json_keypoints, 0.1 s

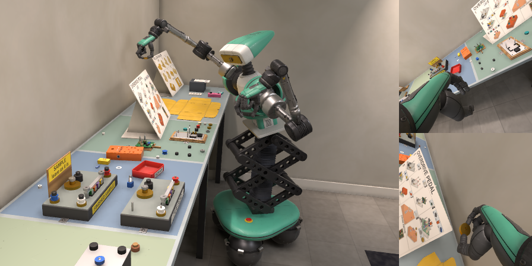R 650 -229 318, 0 0 -100, 93 38 0, 13, tips 17 27 107, 18 66 107, 6 45 62, -10 42 56, -22 42 51. L 291 550 225, 0 0 -100, -98 17 -1, 32, tips 15 -23 124, 24 -70 126, 6 -70 125, -10 -41 66, -21 -39 60. Base. Camera 803 2017 663, -20 -92 -33, -98 20 5
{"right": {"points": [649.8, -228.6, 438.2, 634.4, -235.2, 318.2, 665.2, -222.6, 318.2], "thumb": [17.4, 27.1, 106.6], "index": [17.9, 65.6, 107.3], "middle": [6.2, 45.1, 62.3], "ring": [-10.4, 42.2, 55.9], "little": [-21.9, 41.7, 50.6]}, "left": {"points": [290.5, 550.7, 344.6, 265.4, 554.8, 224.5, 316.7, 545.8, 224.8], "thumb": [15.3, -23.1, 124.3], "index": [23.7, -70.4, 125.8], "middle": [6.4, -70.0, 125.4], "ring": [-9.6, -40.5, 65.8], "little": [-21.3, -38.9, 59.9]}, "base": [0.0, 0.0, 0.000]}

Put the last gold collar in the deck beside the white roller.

{"right": {"points": [594.1, -228.2, 449.8, 583.3, -230.9, 329.9, 602.5, -225.3, 329.7], "thumb": [18.1, 31.8, 104.3], "index": [18.7, 59.9, 105.3], "middle": [6.3, 44.7, 62.5], "ring": [-10.6, 42.4, 55.7], "little": [-21.2, 40.9, 51.3]}, "left": {"points": [290.0, 550.0, 345.1, 265.1, 554.2, 225.0, 316.3, 545.2, 225.3], "thumb": [14.8, -22.9, 124.3], "index": [23.7, -70.3, 125.7], "middle": [6.4, -69.8, 125.5], "ring": [-9.6, -40.6, 66.0], "little": [-20.8, -38.8, 59.1]}}
